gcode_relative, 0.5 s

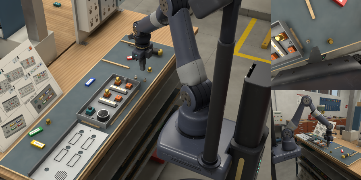R 422 -227 70, -1 0 -100, -9 -100 0, 0. Base. Camera -330 1218 1293, 37 -67 -64, -88 -47 -2

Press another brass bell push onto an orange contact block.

G91 G1 X-6.8 Y-50.6 Z-7.0 A0.0 B0.1 C-3.8 S33.0
